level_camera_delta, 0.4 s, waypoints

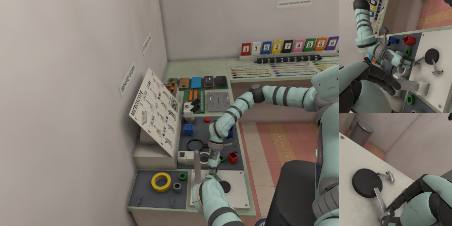R 106 833 586, 2 100 -6, -48 -5 -87, 3, tips 13 28 104, 14 48 106, 6 37 57. L 35 678 405, -32 93 18, -42 3 -91, 40, tips 13 -13 104, 17 -66 106, 4 -66 105. Base. Camera 1681, -8 62 78, 99 12 0

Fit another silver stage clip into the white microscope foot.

R499507500500500500497t500504499i501496499m500500499 L500500500500500500499t500500501i500500500m500500500 B500500500
